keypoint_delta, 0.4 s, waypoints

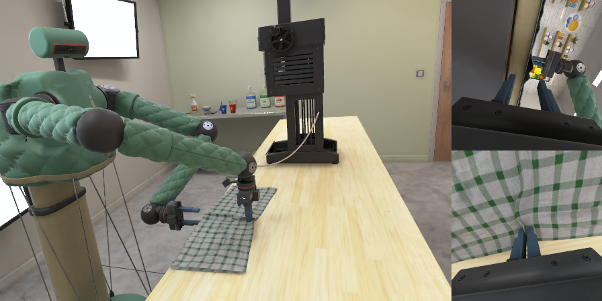R 33 544 1024, 0 100 0, 30 -1 95, 5. L -170 552 1089, 96 0 -30, 0 -100 0, 44. Camera 1499, -3 26 97, 99 10 0

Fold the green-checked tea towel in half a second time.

R493499503501500504499500495 L520501492500501500500501500
